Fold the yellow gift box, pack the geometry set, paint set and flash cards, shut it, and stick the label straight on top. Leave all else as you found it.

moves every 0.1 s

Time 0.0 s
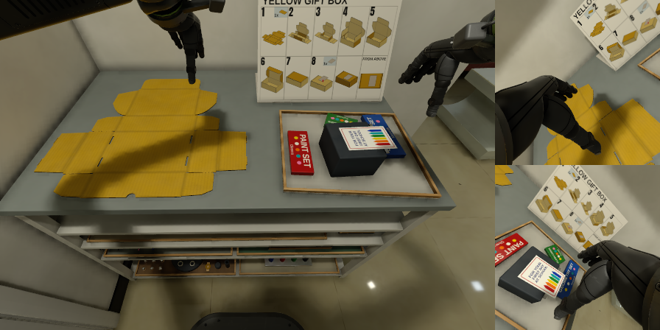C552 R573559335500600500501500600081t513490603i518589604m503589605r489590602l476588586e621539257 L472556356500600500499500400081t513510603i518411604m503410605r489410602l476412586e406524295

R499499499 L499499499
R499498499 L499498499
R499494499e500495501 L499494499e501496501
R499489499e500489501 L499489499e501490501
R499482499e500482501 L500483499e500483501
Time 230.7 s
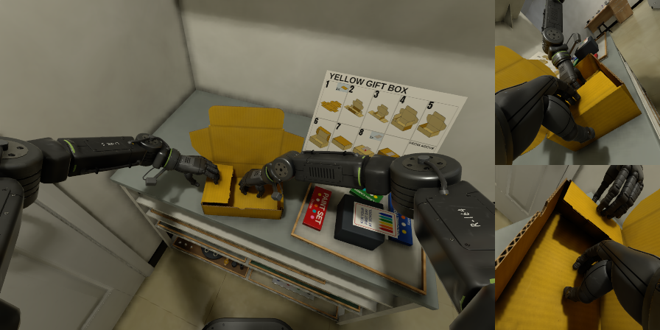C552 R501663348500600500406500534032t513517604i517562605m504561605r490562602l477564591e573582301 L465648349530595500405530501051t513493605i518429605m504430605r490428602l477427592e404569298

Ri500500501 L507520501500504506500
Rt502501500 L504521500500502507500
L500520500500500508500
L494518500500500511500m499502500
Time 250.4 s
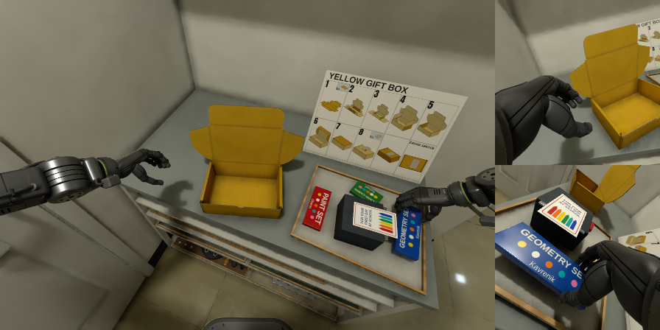C552 R617653322496599490411501545052t514507605i517571605m503571605r489571602l477567592e619571260 L443616335554584509486519403036t513485605i518437605m503437605r490436602l477434592e370555256

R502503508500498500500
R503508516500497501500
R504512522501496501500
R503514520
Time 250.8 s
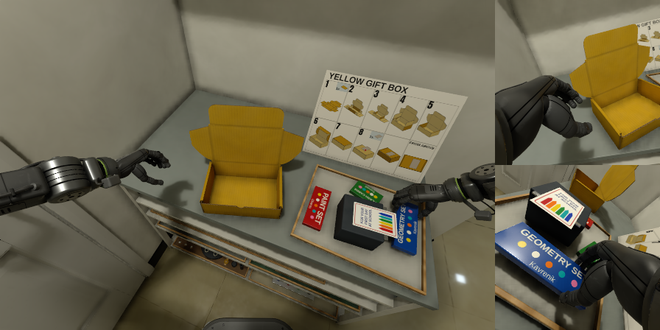C552 R619656327495599491409499542052t514507605i517571605m503571605r489571602l477567592e614576266 L443616335554584509486519403036t513485605i518437605m503437605r490436602l477434592e370555257

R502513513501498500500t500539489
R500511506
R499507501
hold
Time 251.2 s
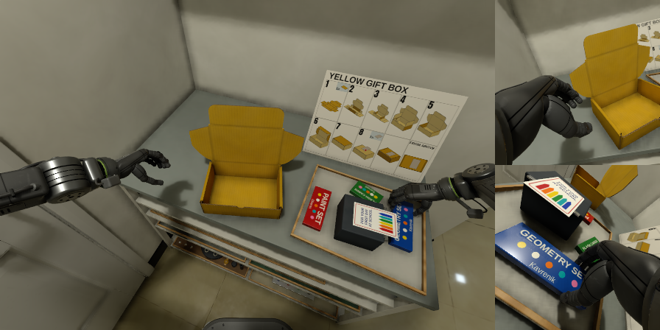C552 R619659330495599491409499541052t513507605i517571605m503571605r489571602l477567592e608581273 L443616335554584509486519403036t513485605i518437605m503437605r490436602l477434592e370555256

hold
hold
R500499498
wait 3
R499499499t500525496i500486499m500492499r501496500
Rt500504500i500498500m500499500r500499500
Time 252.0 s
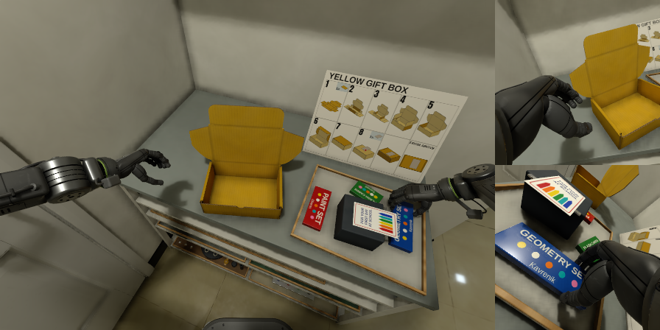C552 R619660330495599491409499541052t513506605i517572605m503572605r489571602l477567592e608581273 L443616335554584509486519403036t513485605i518437605m503437605r490436602l477434592e370555256

Rt500499500i500501500m500501500r500501500l500501500
Rt500499500i500502500m500502500r500502500l500502500
Rt500499500i500502500m500502500r500503500l500503500
Rt500499500i500502500m500503500r500503500l500503500
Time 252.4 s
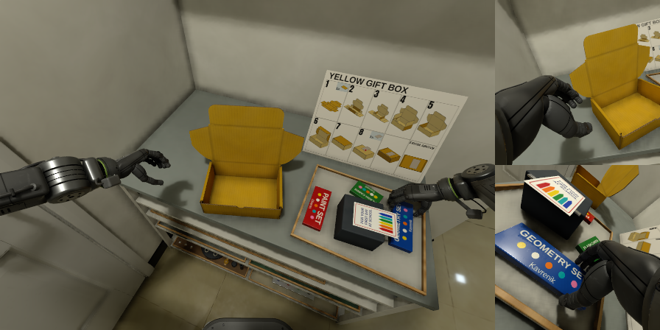C552 R619660330495599491409499541057t513504604i517574605m503573605r489573602l477568592e608581273 L443616335554584509486519403036t513485605i518437605m503437605r490436602l477434592e370555256

Rt500492499i500507500m500507500r500507500l500509499
Rt500490499i500511500m500512500r500511500l500513497
Rt500493500i500508500m500508500r500508500
Ri500502500m500503500r500503500l500506498
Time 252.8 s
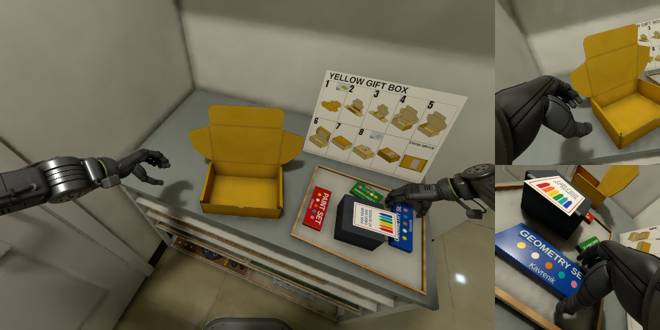C552 R619660330495599491409499541077t513495604i517584605m503584605r489584602l477582589e608581274 L443616335554584509486519403036t513485605i518437605m503437605r490436602l477434592e370555256

R499500497t500501501m500499500
R497501493502501498500
R495501488503502497500
R494501485505502497500
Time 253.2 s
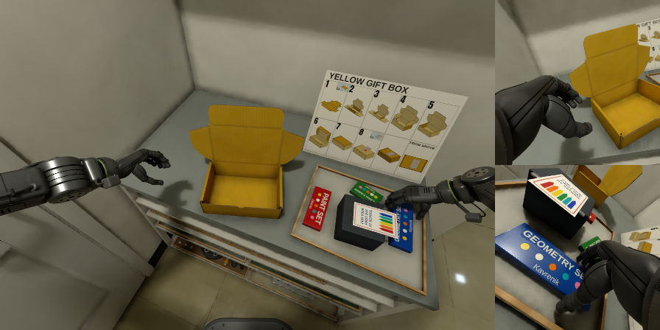C552 R618660328497600493409501542074t513496605i517582605m503583605r489583603l477581589e611580269 L443616335554584509486519403036t513485605i518437605m503437605r490436602l477434592e370555256

R493501484505502498500
R492502484505503498500
R493502487505503498500
R495501491
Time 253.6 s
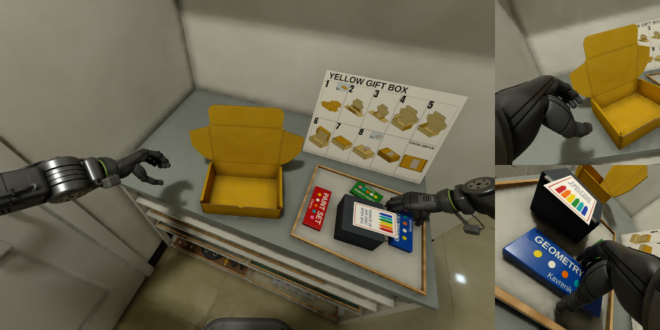C552 R616661324500600498410501544074t513496605i517582605m503583605r489583603l477581589e617576260 L443616335554584509486519403036t513485605i518437605m503437605r490436602l477434592e370555257

hold
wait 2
Ri501499500m500498500l500498501
Rt500504500i501496500m500495500r500496500l500495502
Ri500496500
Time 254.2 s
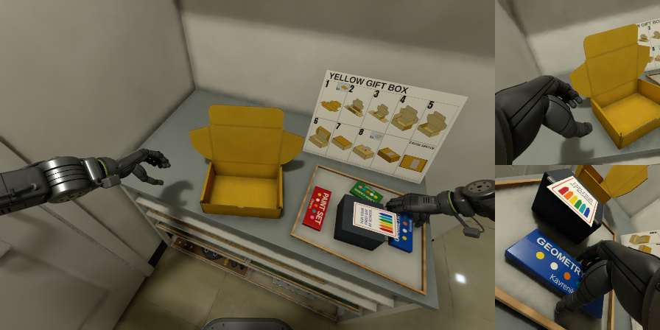C552 R616661323500600500411500545072t513497605i518581606m503581605r489582603l477579590e618575258 L443616335554584509486519403036t513485605i518437605m503437605r490436602l477434592e370555257

Ri500496500m500495500r500496500l500496502
Rt500503500i500496500m500495500r500496500l500495501
Rt500503500i500496500m500495500r500496500l500494501
Rt500503500i500496500m500495500r500496500l500496500
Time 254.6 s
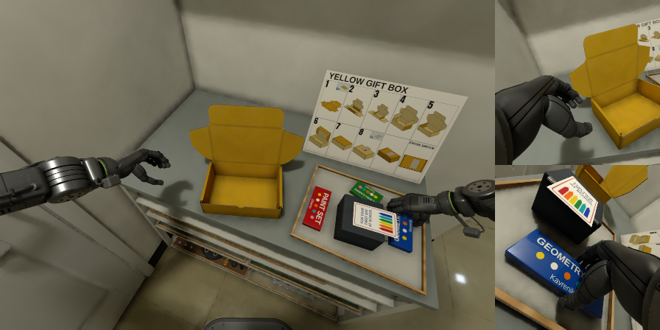C552 R616661323500600500411500545061t513501605i518575606m503575605r489577602l477571593e618575258 L443616335554584509486519403036t513485605i518437605m503437605r490436602l477434592e370555257

Rt500503500i500496500m500495500r500496500l499500499
Rt500503500i500496500m500498500r500496500l499502498
Rt500503500i500496500m500501500r500496500
Rt500499500i500501500m500499500r500495500
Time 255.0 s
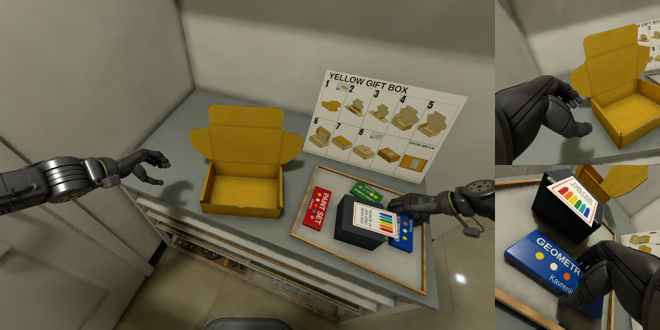C552 R616661323500600500411500545056t513504605i518572605m503573605r489572602l477569592e618575258 L443616335554584509486519403036t513485605i518437605m503437605r490436602l477434592e370555257

Rt500507500i500497500m500497500r500495500l500499499
Rt500517499i500492499m500494499r500498500
Rt501526498i500487499m500493499r501497499
Rr501496499
Rt501525497i499487499m500492499l500498500
hold
R499497499r500496500
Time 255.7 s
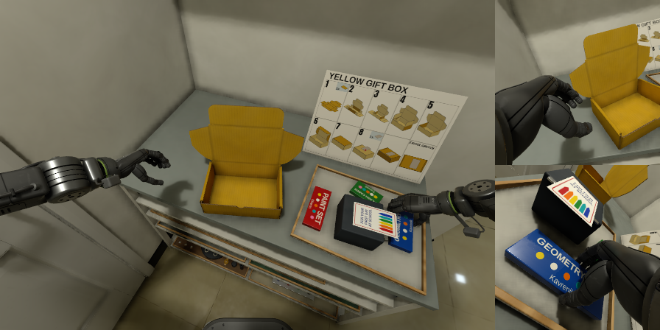C552 R616661323500600499411500545053t513505605i517570605m503571605r490571602l477567591e618575258 L443616335554584509486519403036t513485605i518437605m503437605r490436602l477434592e370555257

R499492499i500487499
R501481498
R504462497501500502500
R504448496502501505500
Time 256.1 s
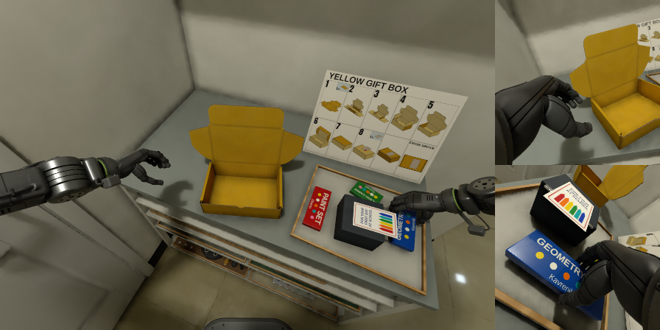C552 R616656323500600500411500545053t514505605i518571605m503571605r489571602l477567591e620572256 L443616335554584509486519403036t513485605i518437605m503437605r490436602l477434592e370555256

R498442497504504508500
R485448500505509509500
R469462504505515508500
R455476507504519506500
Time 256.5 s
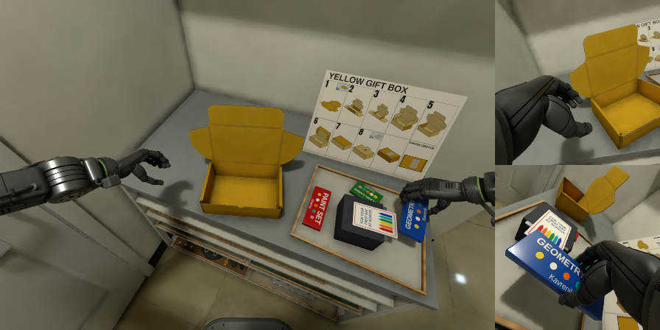C552 R613639323492600505415490552053t514505605i518571605m503571605r489571602l477567591e624563248 L443616335554584509486519403036t513485605i518437605m503437605r490436602l477434592e370555257

R443488509503522504500
R437495510502523503500
R437498509502523502500
R439499509502521502500t499525497m501492499r500496500
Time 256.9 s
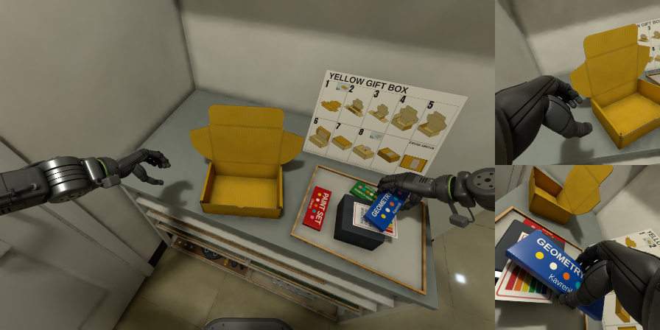C552 R594637327491599510432487572053t514505605i518571605m503571605r489571602l477567591e625560244 L443616335554584509486519403036t513485605i518437605m503437605r490436602l477434592e370555257

R444498508503519502500e498503512
R448497508503516502500e497503516
R451497507502515502500e496508516
R448498508502517501500
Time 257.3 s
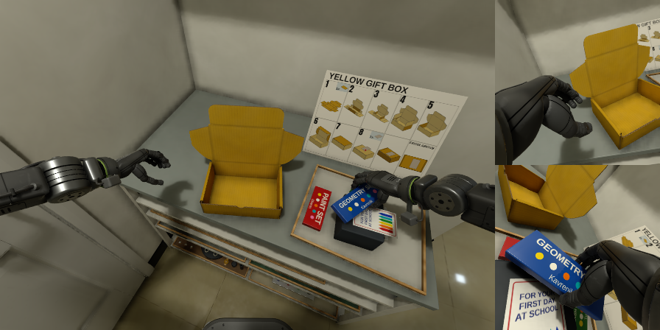C552 R576636330492599513447485584053t513505605i518570605m503571605r489571602l477567591e624561248 L443616335554584509486519403036t513485605i518437605m503437605r490436602l477434592e370555257

R442499510502520501500
R436498512503523501500
R433497513504525502500
R432497513504526501500
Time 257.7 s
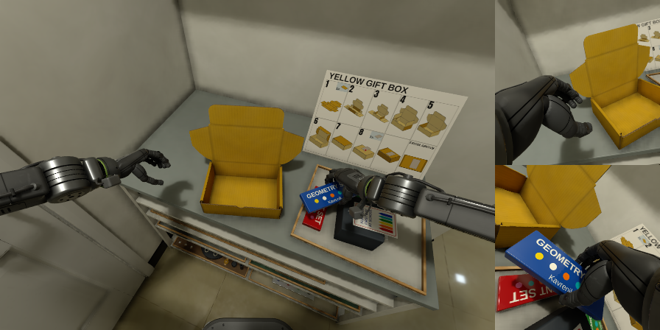C552 R556637334495599516469483593053t513505605i518570605m503571605r489571602l477567591e619573257 L443616335554584509486519403036t513485605i518437605m503437605r490436602l477434592e370555257

R431497513503525501500e456550549
R431499512502522501500e448548550
R431500512501518501500e441542549
R433502512501513500500e438537544
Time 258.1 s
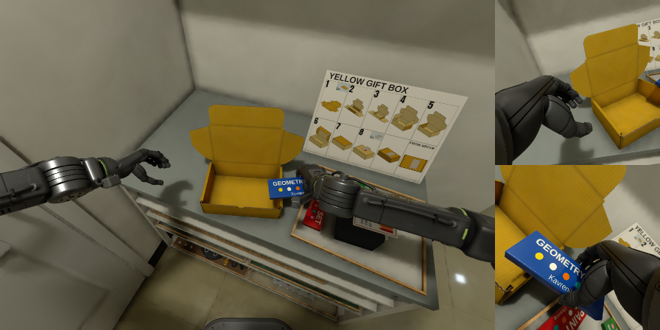C552 R534636338498598520494480598053t513505605i518570605m503571605r489571602l477567591e604589273 L443616335554584509486519403036t513485605i518437605m503437605r490436602l477434592e370555256

R435502511500510500500e438524542
R436503510500507500500e441484559
R439503510499506500500e439450570
R445507513498506499500e437440566
